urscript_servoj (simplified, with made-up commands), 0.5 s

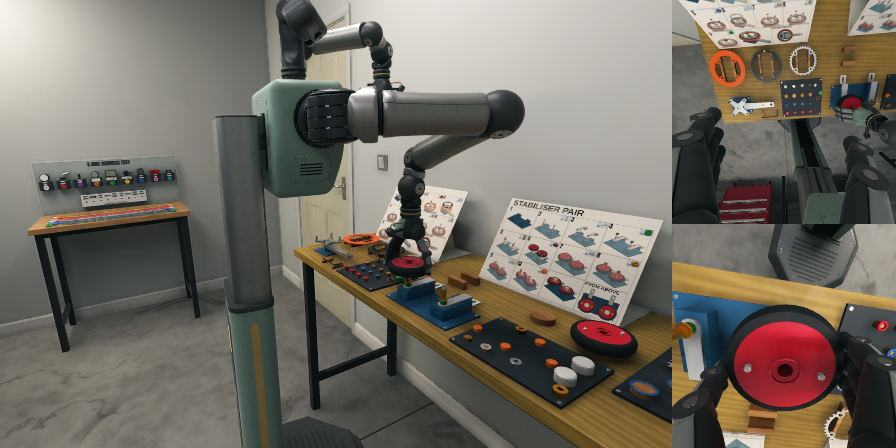R joints 92 25 -115 126 -68 -13 76, 354 -94 107, 0 1 -100, -37 93 1, 114, tips 0 -66 146, 23 64 148, 0 66 147, -23 63 148. L joints -19 146 51 110 -82 54 -120, 431 225 528, 0 0 -100, 0 -100 0, 126, tips 0 76 145, 23 -74 147, 0 -74 147, -23 -74 147. Torso joints 871. Base. Camera -208 -980 495, 34 91 -24, 93 -36 -3
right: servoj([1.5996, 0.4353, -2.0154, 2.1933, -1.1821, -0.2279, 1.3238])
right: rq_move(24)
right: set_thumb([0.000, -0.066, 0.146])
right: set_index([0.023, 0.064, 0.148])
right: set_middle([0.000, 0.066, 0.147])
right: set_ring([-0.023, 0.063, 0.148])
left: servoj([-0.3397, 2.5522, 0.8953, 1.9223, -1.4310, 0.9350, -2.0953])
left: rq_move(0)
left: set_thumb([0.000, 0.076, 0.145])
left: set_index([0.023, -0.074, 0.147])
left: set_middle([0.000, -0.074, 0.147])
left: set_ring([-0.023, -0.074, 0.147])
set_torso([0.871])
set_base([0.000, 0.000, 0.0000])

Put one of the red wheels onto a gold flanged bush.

right: servoj([1.5303, 0.4242, -2.0501, 2.1321, -1.1446, -0.2905, 1.2694])
right: rq_move(53)
right: set_thumb([0.000, -0.038, 0.148])
right: set_index([0.023, 0.048, 0.150])
right: set_middle([0.000, 0.046, 0.150])
right: set_ring([-0.023, 0.049, 0.150])
